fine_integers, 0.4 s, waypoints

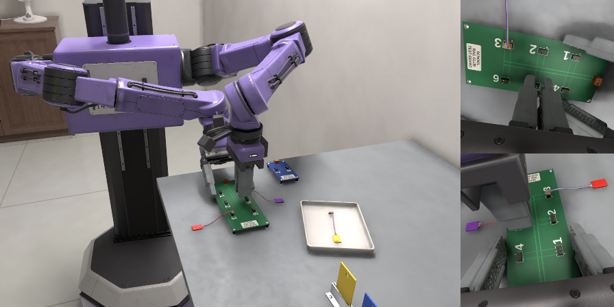R 501 234 21, 77 8 -63, 11 -99 0, 79. L 533 253 41, -1 0 -100, -99 -12 1, 9. Camera 1236 74 519, -86 18 -48, 20 98 1
50062,23445,2121,-27928,-1554,-13295,7907,53329,25318,4083,23430,-20822,-69,893

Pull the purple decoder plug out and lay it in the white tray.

50107,23459,1045,-28096,-1564,-12989,6915,53980,25781,6826,24450,-19416,1092,0
